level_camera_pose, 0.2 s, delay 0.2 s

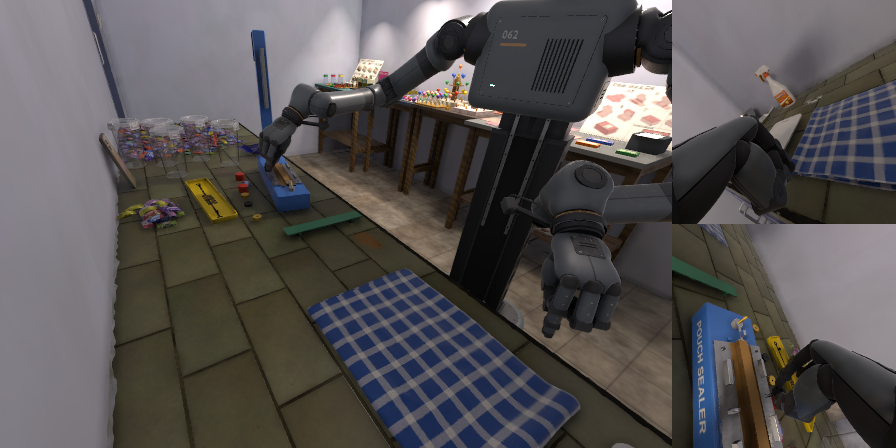R -181 307 870, -34 94 3, -46 -14 -88, 0, tips 15 37 123, 25 61 125, 6 45 63, -14 43 57. L 318 324 293, -10 94 -32, 31 34 89, 0, tips 24 -44 81, 24 -47 124, 6 -44 75, -13 -41 67. Base. Camera 395, 2 50 87, 100 -4 0
R455577467466594503454486412000t500500500i500500500m500500500r500500500 L579581323490594468531534589000t500500500i500500500m500500500r500500500 B500500500

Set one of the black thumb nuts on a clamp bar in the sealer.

R454578468466594503454486412000t505509497i498482493 Li500501500m500500501
